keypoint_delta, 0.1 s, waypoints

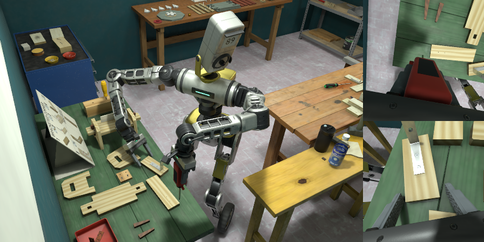R -172 1149 1120, 51 77 -39, -61 -1 -79, 78. L 8 919 808, -8 100 -4, -47 -1 89, 42. Base. Camera 1988, 1 63 78, 100 -1 0

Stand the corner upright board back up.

R500500500500500500500500500 L520500451505500489495500507 B500500500
